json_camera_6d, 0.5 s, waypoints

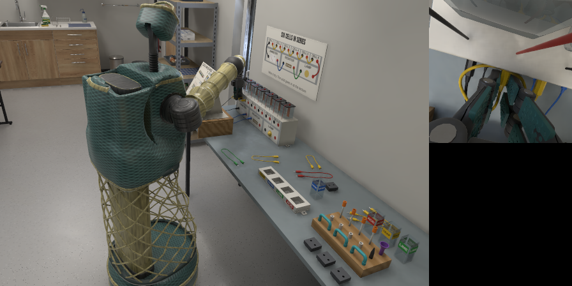R 173 -340 2414, 3 87 49, 38 45 -81, 12. Base. Camera 957, 5 -88 -46
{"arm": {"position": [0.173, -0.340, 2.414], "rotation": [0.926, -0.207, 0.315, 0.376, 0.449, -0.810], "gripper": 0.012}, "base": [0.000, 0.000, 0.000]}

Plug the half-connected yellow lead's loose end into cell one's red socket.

{"arm": {"position": [0.175, -0.339, 2.415], "rotation": [0.926, -0.209, 0.315, 0.377, 0.451, -0.809], "gripper": 0.027}, "base": [0.000, 0.000, 0.000]}
